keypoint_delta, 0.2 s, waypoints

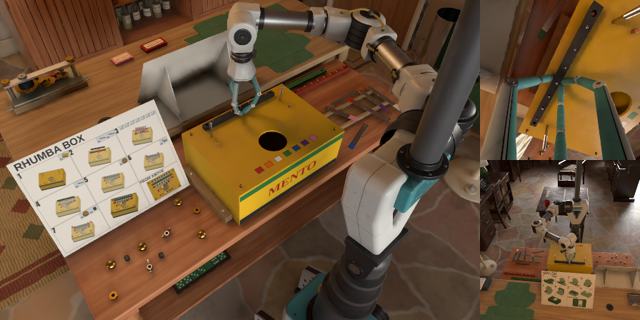R 8 837 940, 0 100 0, 57 0 -82, 14, tips 0 -24 199, 8 5 197, -5 5 198. Base. Camera 1759, 0 76 66, 100 0 0

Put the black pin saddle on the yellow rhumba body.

R500501501497499503502499495t500498500i503501500m497501500
